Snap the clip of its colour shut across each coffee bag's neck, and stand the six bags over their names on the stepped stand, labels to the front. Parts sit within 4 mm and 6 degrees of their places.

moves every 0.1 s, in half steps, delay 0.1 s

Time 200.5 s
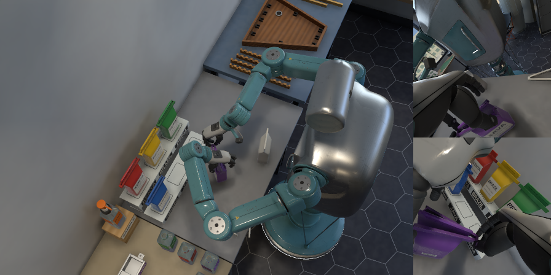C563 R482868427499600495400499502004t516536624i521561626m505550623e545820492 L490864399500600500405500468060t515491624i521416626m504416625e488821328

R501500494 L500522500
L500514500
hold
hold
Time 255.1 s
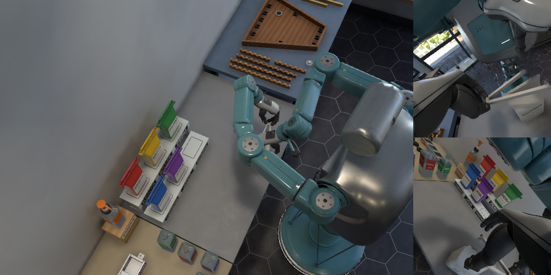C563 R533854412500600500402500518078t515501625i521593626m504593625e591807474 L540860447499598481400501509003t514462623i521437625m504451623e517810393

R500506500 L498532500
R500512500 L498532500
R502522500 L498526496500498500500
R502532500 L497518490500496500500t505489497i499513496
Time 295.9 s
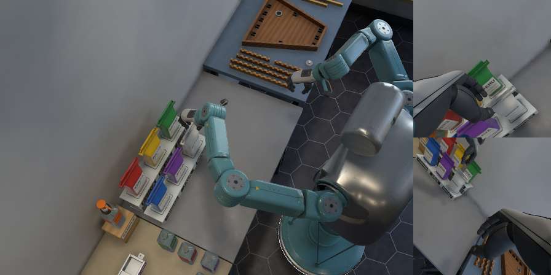C563 R568828464503600507407500538028t515525625i521568625m504568625e640797503 L466835429500600501590500456028t515474625i521432626m504431626e499781345

L524500478
L513502489
hold
hold
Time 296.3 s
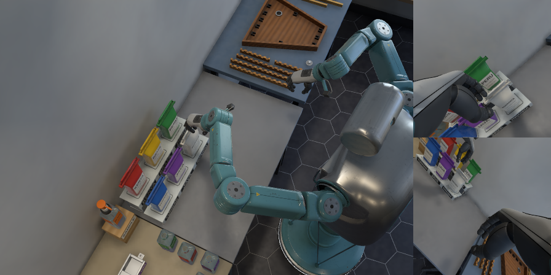C563 R568828464503600507407500538028t515525625i521568625m504568625e640797503 L470835426501600501590500456028t515474625i521432626m504431626e499781341

hold
hold
hold
hold
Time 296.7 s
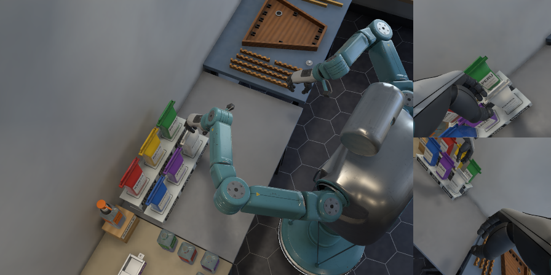C563 R568828464503600507407500538028t515525625i521568625m504568625e640797503 L470835426501600501590500456028t515474625i521432626m504431626e499781341

hold
hold
hold
hold
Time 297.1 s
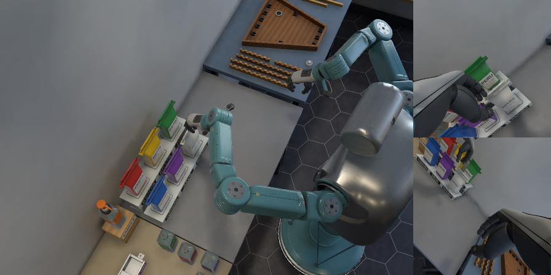C563 R568828464503600507407500538028t515525625i521568625m504568625e640797503 L470835426501600501590500456028t515474625i521432626m504431626e499781341

done
